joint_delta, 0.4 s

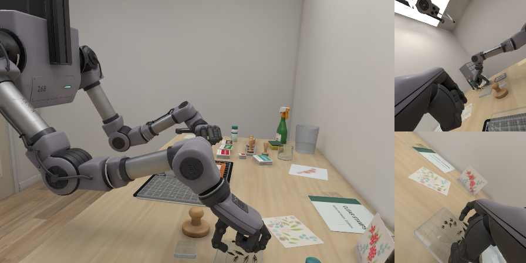R joints 35 1 73 3 -72 -3, 665 -272 37, -2 0 -100, 100 5 -2, 33, tips 16 15 113, 24 80 114, 5 45 63, -12 44 56, -28 40 51. L joints 17 12 104 80 -71 -53, 556 107 141, 30 -64 -71, -30 64 -71, 0, tips 21 -44 81, 20 -47 125, 5 -44 75, -11 -40 66, -27 -38 60. Torso joints 591. Base. Camera 635 -795 400, -13 97 -20, 99 14 3

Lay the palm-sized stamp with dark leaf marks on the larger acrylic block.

R492500477499533497485t505521494i498477491m500500500r500500500l500500500 Lt501501499i500500500r500500500l500500501
